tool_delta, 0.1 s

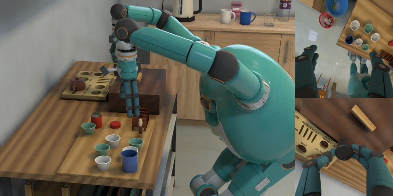R -128 703 2042, -2 100 -1, 58 1 -82, 34, tips 0 -26 144, 12 25 147, -12 24 146. L -60 603 1364, 0 100 0, -27 0 96, 126, tips 0 75 145, 12 -74 147, -12 -74 147. Base. Camera 876, 0 39 92, 100 0 0

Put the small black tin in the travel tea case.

R499502500500500500485t500536482i500471488m500471488 L500498501500500500500 B489483469
